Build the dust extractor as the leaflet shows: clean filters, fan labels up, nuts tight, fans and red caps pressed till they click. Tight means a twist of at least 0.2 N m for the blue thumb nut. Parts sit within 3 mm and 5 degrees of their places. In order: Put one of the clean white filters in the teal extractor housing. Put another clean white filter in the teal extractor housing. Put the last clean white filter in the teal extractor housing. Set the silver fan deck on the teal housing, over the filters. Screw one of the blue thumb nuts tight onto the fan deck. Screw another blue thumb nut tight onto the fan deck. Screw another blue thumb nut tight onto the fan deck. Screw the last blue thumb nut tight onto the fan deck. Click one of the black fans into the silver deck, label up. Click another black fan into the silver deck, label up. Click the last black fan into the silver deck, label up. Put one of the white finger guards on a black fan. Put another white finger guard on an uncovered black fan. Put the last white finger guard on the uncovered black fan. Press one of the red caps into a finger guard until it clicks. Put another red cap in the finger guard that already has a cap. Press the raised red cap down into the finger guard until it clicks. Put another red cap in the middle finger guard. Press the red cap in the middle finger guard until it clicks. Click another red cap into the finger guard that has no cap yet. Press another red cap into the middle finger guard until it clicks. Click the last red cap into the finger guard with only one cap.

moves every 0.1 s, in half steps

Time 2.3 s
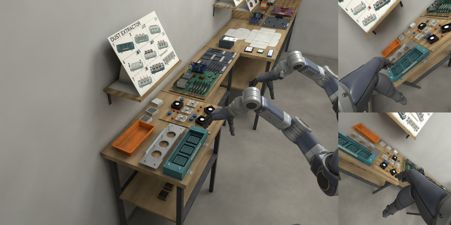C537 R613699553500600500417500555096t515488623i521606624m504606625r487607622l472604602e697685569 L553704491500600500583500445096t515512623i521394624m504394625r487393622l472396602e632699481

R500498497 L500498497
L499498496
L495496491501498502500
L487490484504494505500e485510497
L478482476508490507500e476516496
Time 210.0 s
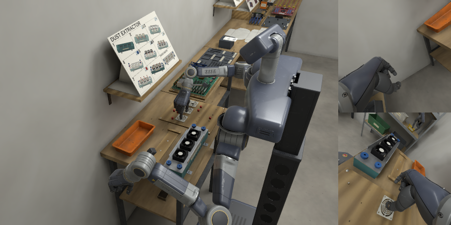C537 R517750581500600499455499411042t515507624i515585625m506543574r490541566l478539559e602698614 L452729429500600499589499455011t515471625i515435626m507456574r490460566l479461560e535717388

R488526554l501500500e485508497
R491522533
R497512515
hold
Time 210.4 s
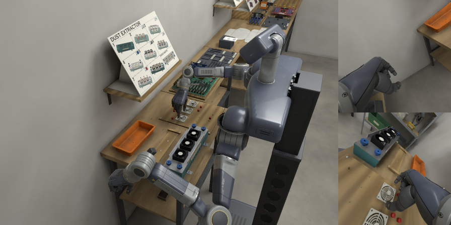C537 R515754589500600499455499411041t515508624i515585625m506543574r490541566l479539559e600700613 L452729429500600499589499455011t515471625i515435626m507456574r490460566l479461560e535717388

hold
hold
R503500500t500504500i500495500
R503502500503500500500
R502504499t500504500i500495500
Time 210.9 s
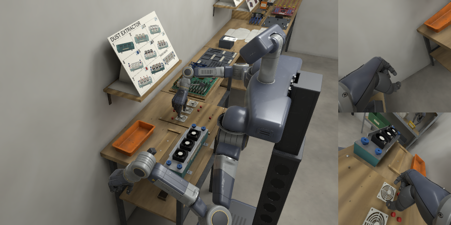C537 R515755589500600501455501411036t515511624i515581625m506543574r490541566l479539559e600699613 L452729429500600499589499455011t515471625i515435626m507456574r490460566l479461560e535717388

R502504499t500504500i500495500
R502506499i500495500
R502508499t500503500i500495500
R503510500t500504500i500495500
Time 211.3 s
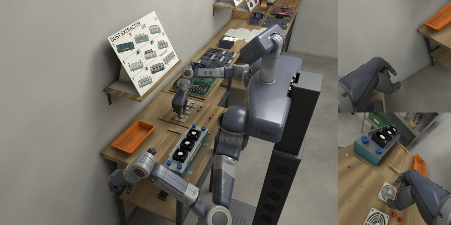C537 R515756589500600501455501411030t515514624i515576625m506543574r490541566l479539559e600700613 L452729429500600499589499455011t515471625i515435626m507456574r490460566l479461560e535717388

R503510500t500504500i500495500
R503510500t500504500i500495500
R502510499t500504500i500495500
R500510500t500505500i500495500
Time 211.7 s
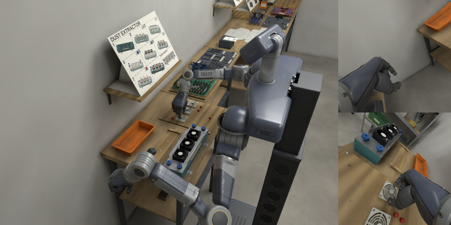C537 R515759589500600501455501411022t515520624i515569626m506543574r490541566l479539559e600702613 L452729429500600499589499455011t515471625i515435626m507456574r490460566l479461560e535717388

R502508499t500505500i500495500
R503506500t500505500i500495500
R503506500t500505500i500495500
Rt500505500i500494500
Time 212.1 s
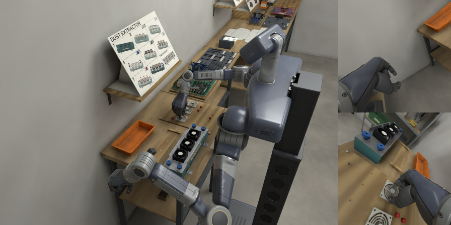C537 R515761589500600501455501411013t515526625i515563626m506543574r490541566l479539559e599703612 L452729429500600499589499455011t515471625i515435626m507456574r490460566l479461560e535717388

R502502499t500505500i500494500
Rt500505500i501494500
Rt500505500i501494500
Rt500505500i501494500
